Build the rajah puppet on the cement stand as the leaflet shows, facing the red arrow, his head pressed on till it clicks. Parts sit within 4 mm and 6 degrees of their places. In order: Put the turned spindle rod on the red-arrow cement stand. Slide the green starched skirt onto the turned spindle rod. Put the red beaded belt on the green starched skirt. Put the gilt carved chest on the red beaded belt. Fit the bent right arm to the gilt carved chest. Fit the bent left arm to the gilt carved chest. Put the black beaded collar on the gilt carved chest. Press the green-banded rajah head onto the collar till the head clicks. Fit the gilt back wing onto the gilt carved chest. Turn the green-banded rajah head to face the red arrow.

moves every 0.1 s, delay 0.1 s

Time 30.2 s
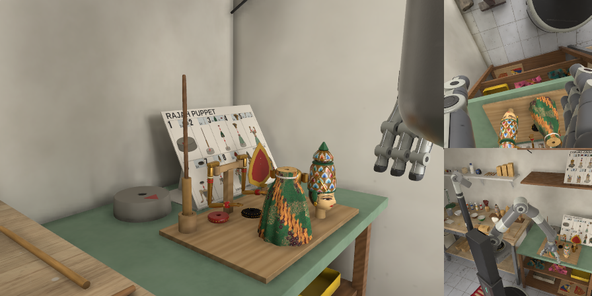C511 R591531394500600500414500449152t500408676i530590678m500590678r470590678e584382337

hold
R500503500
R500510500e500509500
R500518500e500518500
R499523500e500522501
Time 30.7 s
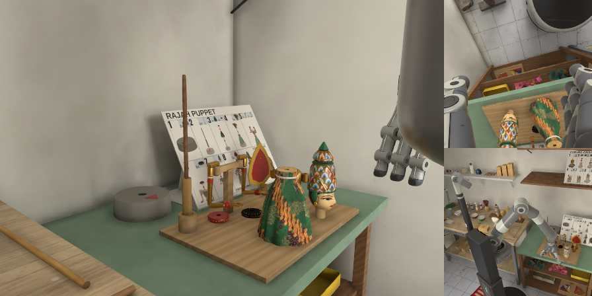C511 R591536394500600500414500449152t500408676i530590678m500590678r470590678e585386337

R500524500e500522502
R500522500e500521501
R500517500e500518498
R500509500e499513495
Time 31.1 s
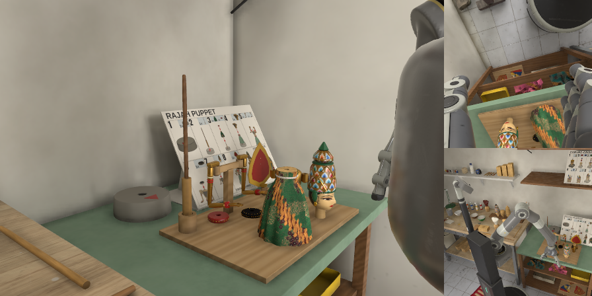C511 R591545395500600500414500449152t500408676i530590678m500590678r470590678e585394338

hold
hold
hold
hold
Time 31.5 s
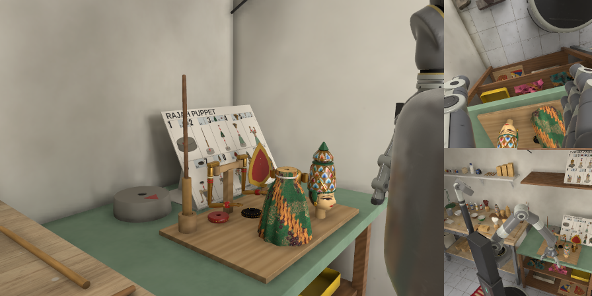C511 R591546395500600500414500449152t500408676i530590678m500590678r470590678e584397336

hold
Ri500503499r500503499
Ri500513494r500513494
Ri500520490r500520490
Ri500528483r500528483
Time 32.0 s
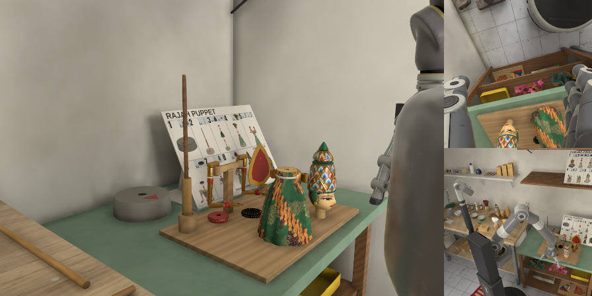C511 R591546395500600500414500449152t500408676i530597675m500590678r470597675e584397337

Ri500522485r500522485
Ri500512491r500512491
Ri500506495r500506495
Ri500503497r500503497
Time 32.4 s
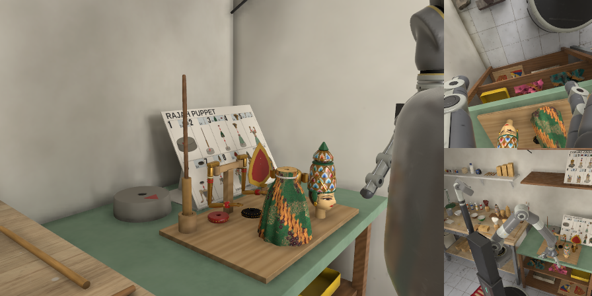C511 R591546395500600500414500449152t500407676i530623659m500590678r470623659e584397337

Rt500501500m500499500
R497497499500499499500t500509500i500502498m500491500r500502498
R491492498500497498500t500512500m500488500
R483484496499495496500t500511500m500489500
R474476494498492494500t500509499m500490499
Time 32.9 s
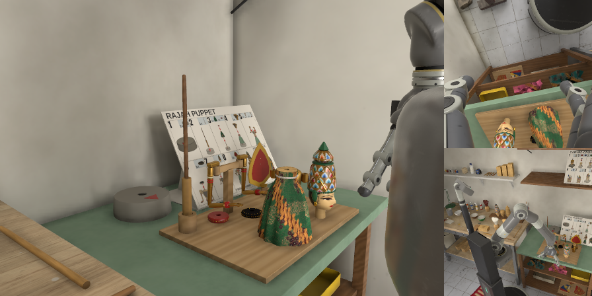C511 R588543394502600500416502446139t500417677i530622660m500580679r470622660e582396336

R467472492497490493500t500507499m500489499
R464470492497489492500t500507499m500489499
R462468492496489492500t500507500m500488500
R461468491495489492500t500507500m500487500
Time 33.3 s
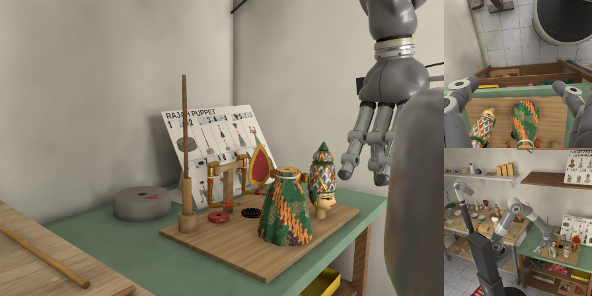C511 R574531391513599497426508433118t500426676i530622660m500567678r470622660e570388329

R460469491495488491500t500508500m500487500
R459470491495488491500t500509500m500488500
R459471491494488491500t500509500m500488500
R460472491493488492500t500509500m500488500
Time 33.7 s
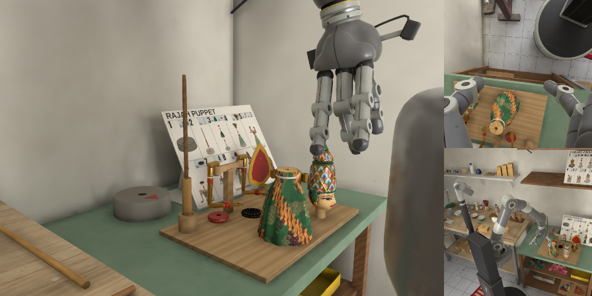C511 R554515386529596494443512419091t500435676i530622660m500550678r470622660e557384320

R460473492493489492500t500509500m500488500
R459474492493489492500t500510500m500488500
R459475491492489491500t500510500m500488500
R459476491492489491500t500510500m500495500
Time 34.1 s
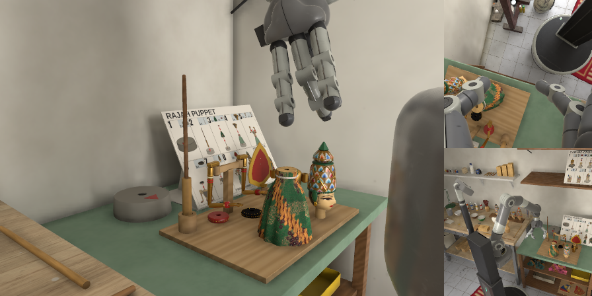C511 R536503382541591490460509409067t500445676i530622660m500535678r470622660e550384320

R461478492492490492500t500511500m500495500
R463479492492490493500t500512500
R469484493493492494500t500512500
R479490495495495495500t500512500
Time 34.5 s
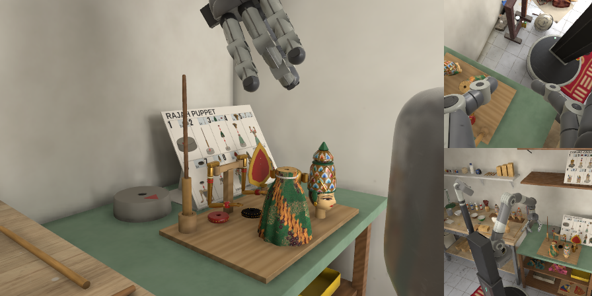C511 R522494379551585488473503404052t500456676i530622660m500531678r470622660e544386322

R489495498497498497500t500503499m500495499
R496498499t500509498i500499500m500483496r500499500
R499500500499500500500t500503499i500503497m500497499r500503497
Rt500511498i500501499m500491497r500501499
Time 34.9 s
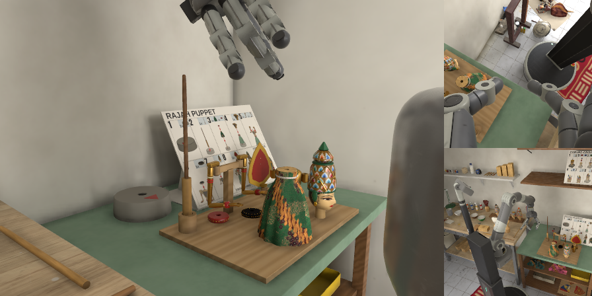C511 R518492378555583487476500403033t500465675i530620661m500522676r470620661e540388324

Rt500501501i500505496m500510503r500505496
Ri500505496r500505496 B500500496
B500500487
R501500500i500503497r500503497 B500500474
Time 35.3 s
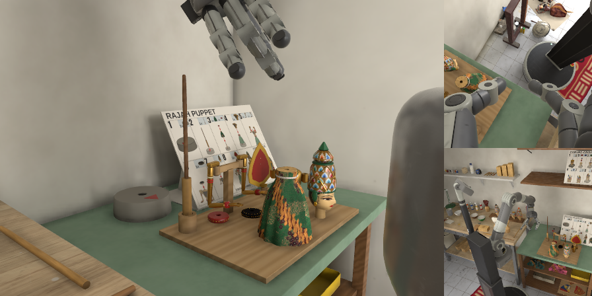C511 R519492379554583486475500403038t500468676i530623658m500529678r470623658e541388325

Rm500501500 B500500461
R502500501 B500500450
B500500442
B500500435
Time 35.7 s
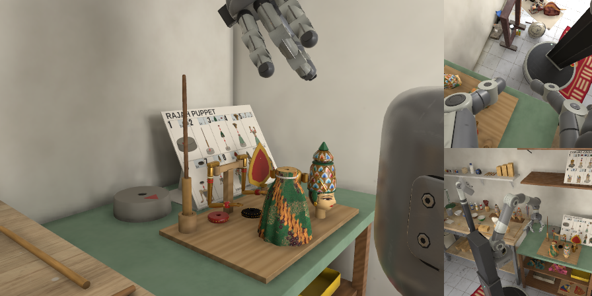C511 R534492384552583479463500407039t500468676i530624657m500530678r470624657e547388327

B500500429
R501500500 B500500426
B500500426
B500500428
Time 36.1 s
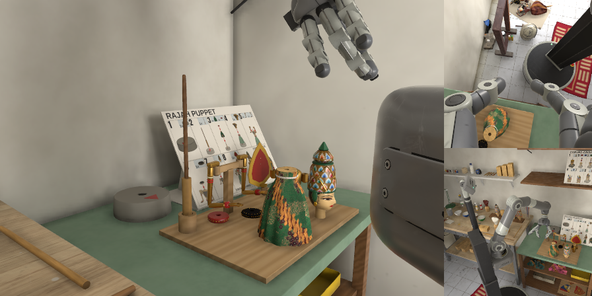C511 R560492389546583468444500417039t500468676i530624657m500530678r470624657e560388331

B500500433
B500500439
B500500447
R499500500 B500500457
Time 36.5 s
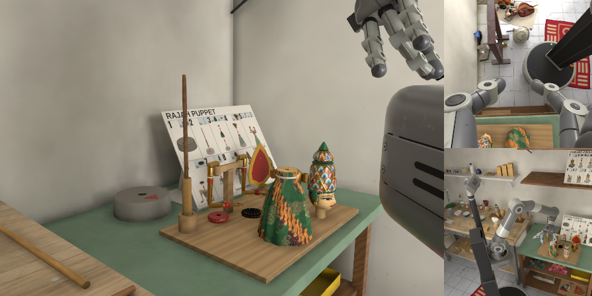C511 R585492388539583460428500430039t500468676i530624657m500530678r470624657e574388331

B500500469
B500500482
R499500500 B502500494
R498500500 B510500500
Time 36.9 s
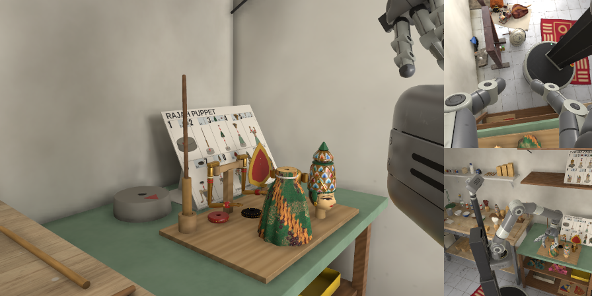C511 R595492386535583457423500437039t500468676i530624657m500530678r470624657e580388330

B524500501
B538500500
B549500500
B555500500
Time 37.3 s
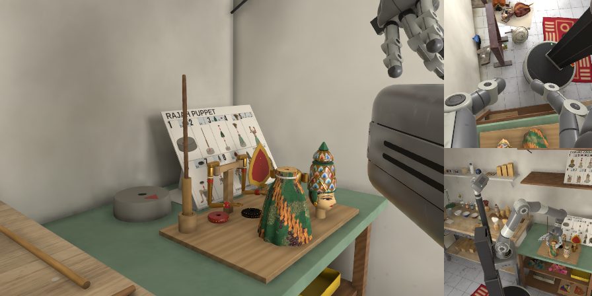C511 R595492399536583457423500436039t500468676i530624657m500530678r470624657e581388340

B556500500
B553500500
B547500500
B536500500
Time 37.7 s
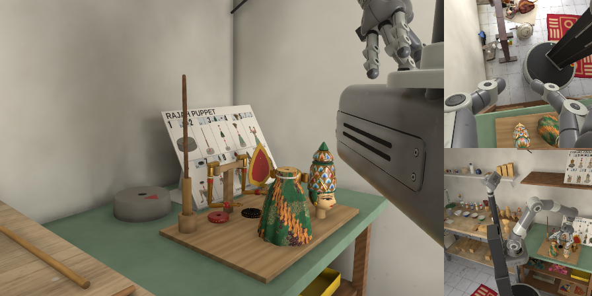C511 R598492423535583456423500437039t500468676i530624657m500530678r470624657e583388364

B522500500
B508500502
B501500509
R500499498 B499500520
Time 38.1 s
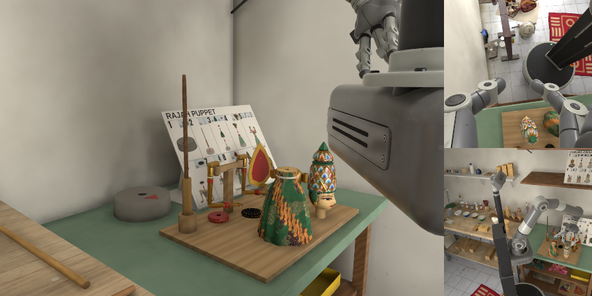C511 R598492431536583456423500436039t500468676i530624657m500530678r470624657e584388375

B499500533
R499500501 B500500544
B500500554
R499500500 B500500563
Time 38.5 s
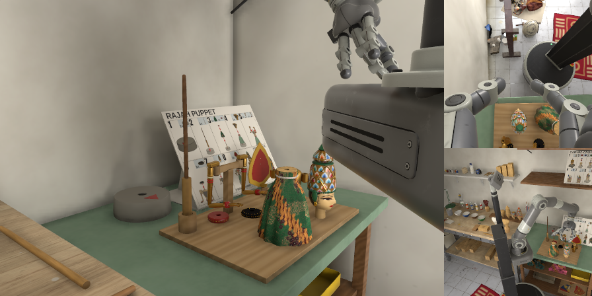C511 R585492433540583461431500428039t500468676i530624657m500530678r470624657e578388375

B500500569
B500500573
B500500574
B500500574
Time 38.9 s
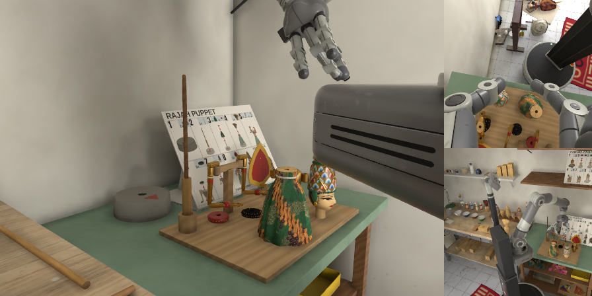C511 R558492433548583470448500415039t500468676i530624657m500530678r470624657e565388375

R500500500 B500500572
B500500567
B500500559
B500500550
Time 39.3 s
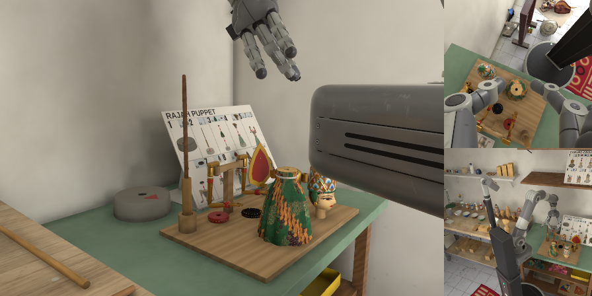C511 R530492426553583483469500405039t500468676i530624657m500530678r470624657e549388371

R501500500 B500500541
B500500529
R501500500 B500500516
R502500501
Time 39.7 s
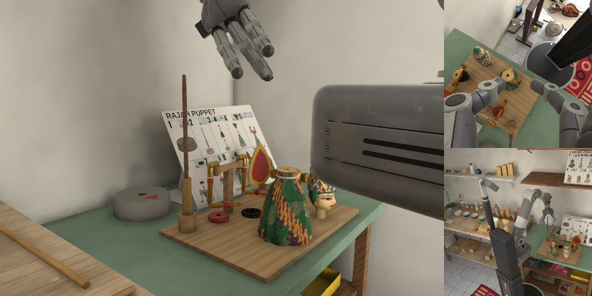C511 R520492422555583488478500402039t500468676i530624657m500530678r470624657e544388369

hold
hold
hold
hold
hold
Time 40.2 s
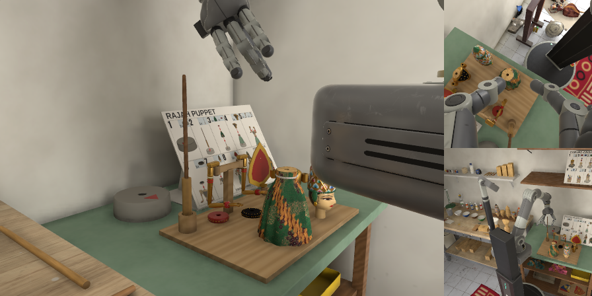C511 R520492422555583488478500402039t500468676i530624657m500530678r470624657e544388368

hold
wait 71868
R496503495500497500500
R491507488501494500500
R483512480502490500500
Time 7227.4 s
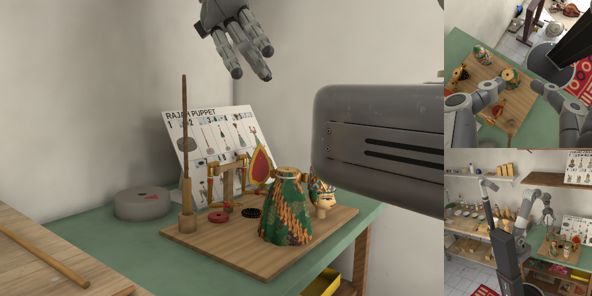C511 R519493420555583489481500402039t500468676i530624657m500530678r470624657e543388367

R477516475503486500500
R474519474503484500500
R473521476503484499500
R473523481503483498500
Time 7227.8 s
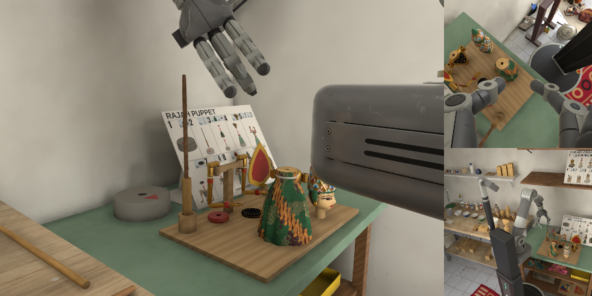C511 R510500411556583503500504400039t500468676i530624657m500530678r470624657e540387364

R473525485503483498500
R473525490503483497500
R474526494502484496500
R473527499502484495500
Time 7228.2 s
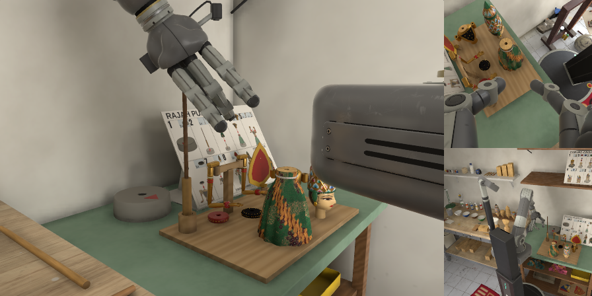C511 R497512405557579523529508405039t500468676i530624657m500530678r470624657e526393367

R473528504503484495500
R474529508503484494500
R474530512503484493500
R474531517504485492500
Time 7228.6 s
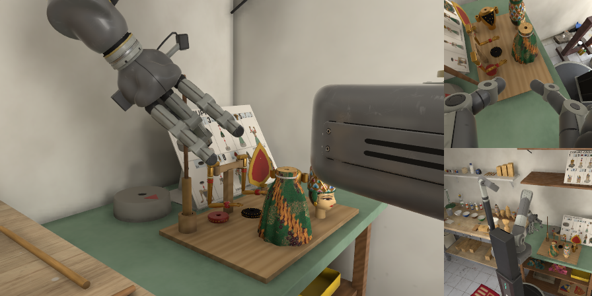C511 R486523407557573538549507413039t500468676i530624657m500530678r470624657e515402369

R475531521504485492500
R476530524503486492500
R479527524503488493500e475533504
R485520519503491495500
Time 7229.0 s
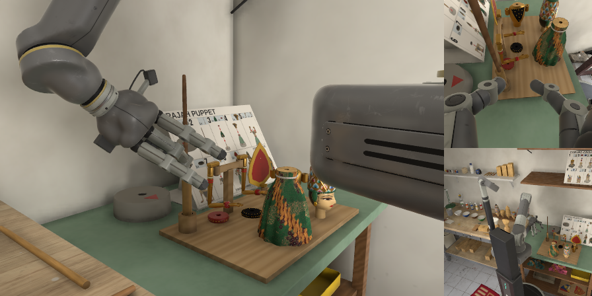C511 R474538418556563555569502427039t500468676i530624657m500530678r470624657e497421372

R491512513502494496500
R496505507
hold
hold
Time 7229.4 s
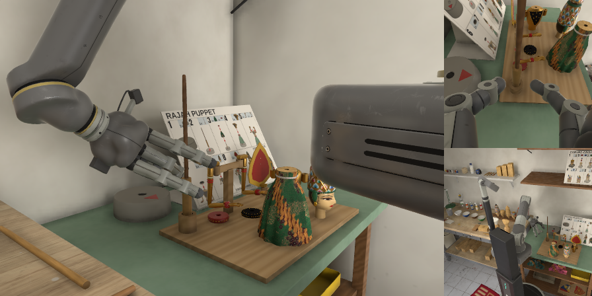C511 R470543422555558560574500432039t500468676i530624657m500530678r470624657e493426372

hold
R503502503
R506506506
R510510511
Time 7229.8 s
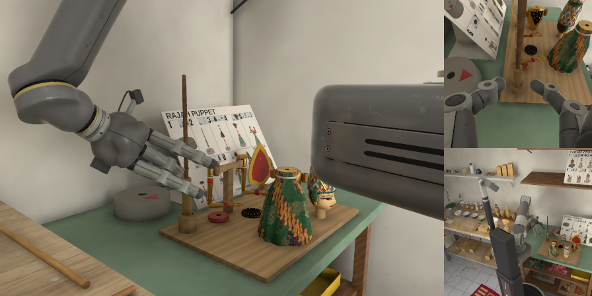C511 R470543423555559560574500433039t500468676i530624657m500530678r470624657e494426372

R513513515
R514515516
R514515515500499501500
R511511511
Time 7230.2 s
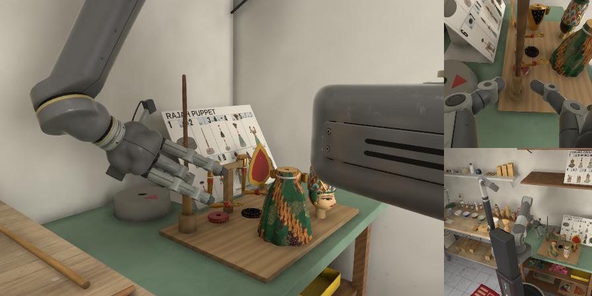C511 R476549429555558560574500432039t500468676i530624657m500530678r470624657e495428376

R507507507
R503503504
hold
hold
